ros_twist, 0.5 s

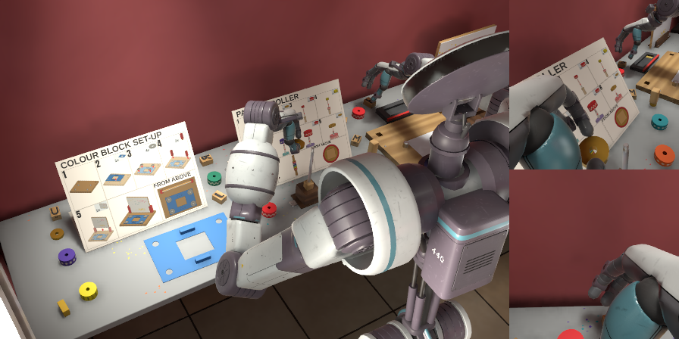R 890 -465 117, 11 41 -90, 97 -26 1, 68, tips 22 14 153, 34 102 154, 9 102 155. L 590 16 249, -20 -36 -91, -88 48 0, 20, tips 24 -30 134, 26 -84 136, 9 -56 79. Base. Camera -611 717 1467, 65 -30 -70, -40 -92 2

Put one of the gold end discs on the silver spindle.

right_twist: {linear: {x: 0.000, y: 0.000, z: 0.000}, angular: {x: 0.00, y: 0.00, z: 0.00}}
right_gripper: {position: 0.068}
right_thumb: {thumb_x: 0.000, thumb_y: 0.000, thumb_z: 0.000}
right_index: {index_x: 0.000, index_y: 0.000, index_z: 0.000}
right_middle: {middle_x: 0.000, middle_y: 0.000, middle_z: 0.000}
left_twist: {linear: {x: 0.004, y: -0.021, z: 0.006}, angular: {x: 0.00, y: 0.00, z: -0.02}}
left_gripper: {position: 0.004}
left_thumb: {thumb_x: 0.000, thumb_y: 0.000, thumb_z: 0.000}
left_index: {index_x: 0.000, index_y: 0.000, index_z: 0.000}
left_middle: {middle_x: 0.000, middle_y: 0.000, middle_z: 0.000}
cmd_vel: {linear: {x: 0.000, y: 0.000}, angular: {z: 0.000}}
